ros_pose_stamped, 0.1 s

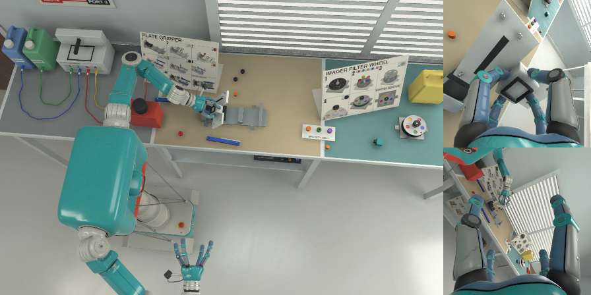R 419 -233 441, -10 99 -7, 92 12 36, 126, tips 0 -73 123, 72 0 123, 0 72 123, -72 0 123. L 412 421 212, 79 -2 -62, 62 4 79, 49, tips 0 31 122, 25 0 122, 0 -32 122, -26 0 122. Base. Camera 616 -317 1814, -9 32 -94, 99 10 -6
right_pose: {position: {x: 0.4194, y: -0.2328, z: 0.4407}, orientation: {x: -0.382, y: -0.626, z: -0.542, w: 0.411}}
right_gripper: {position: 0.1261}
right_thumb: {thumb_x: 0.0000, thumb_y: -0.0726, thumb_z: 0.1232}
right_index: {index_x: 0.0724, index_y: 0.0000, index_z: 0.1233}
right_middle: {middle_x: 0.0000, middle_y: 0.0724, middle_z: 0.1233}
right_ring: {ring_x: -0.0724, ring_y: 0.0000, ring_z: 0.1233}
left_pose: {position: {x: 0.4118, y: 0.4213, z: 0.2118}, orientation: {x: 0.625, y: 0.646, z: 0.299, w: 0.321}}
left_gripper: {position: 0.0493}
left_thumb: {thumb_x: 0.0000, thumb_y: 0.0307, thumb_z: 0.1224}
left_index: {index_x: 0.0252, index_y: 0.0000, index_z: 0.1221}
left_middle: {middle_x: 0.0000, middle_y: -0.0320, middle_z: 0.1219}
left_ring: {ring_x: -0.0256, ring_y: 0.0000, ring_z: 0.1223}
base: {forward: 0.0000, left: 0.0000, turn_left: 0.000}

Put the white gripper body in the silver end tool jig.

right_pose: {position: {x: 0.4192, y: -0.2329, z: 0.4408}, orientation: {x: -0.382, y: -0.626, z: -0.542, w: 0.411}}
left_pose: {position: {x: 0.4228, y: 0.4261, z: 0.2008}, orientation: {x: 0.690, y: 0.608, z: 0.289, w: 0.265}}
left_gripper: {position: 0.0343}
left_thumb: {thumb_x: 0.0000, thumb_y: 0.0035, thumb_z: 0.1090}
left_index: {index_x: -0.0098, index_y: 0.0000, index_z: 0.1001}
left_middle: {middle_x: 0.0000, middle_y: 0.0047, middle_z: 0.1027}
left_ring: {ring_x: 0.0104, ring_y: 0.0000, ring_z: 0.1003}
base: {forward: -0.0001, left: 0.0000, turn_left: 0.000}
